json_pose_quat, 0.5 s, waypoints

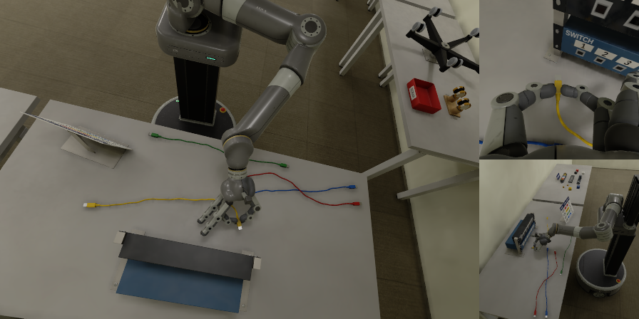R 683 283 66, 70 21 -69, 31 -95 2, 6, tips 0 -17 158, 30 121 161, 0 12 160, -30 124 158. Base. Camera 801 163 820, -42 12 -90, -11 98 18
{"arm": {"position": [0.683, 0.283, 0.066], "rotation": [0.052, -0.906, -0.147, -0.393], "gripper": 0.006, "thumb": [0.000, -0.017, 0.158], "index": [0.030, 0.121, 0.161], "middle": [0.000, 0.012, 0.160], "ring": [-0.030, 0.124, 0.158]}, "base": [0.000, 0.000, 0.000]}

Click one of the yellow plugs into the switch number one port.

{"arm": {"position": [0.717, 0.270, 0.062], "rotation": [-0.010, -0.918, 0.005, -0.396], "gripper": 0.000, "thumb": [0.000, -0.001, 0.147], "index": [0.030, 0.121, 0.160], "middle": [0.000, -0.014, 0.142], "ring": [-0.030, 0.126, 0.155]}}
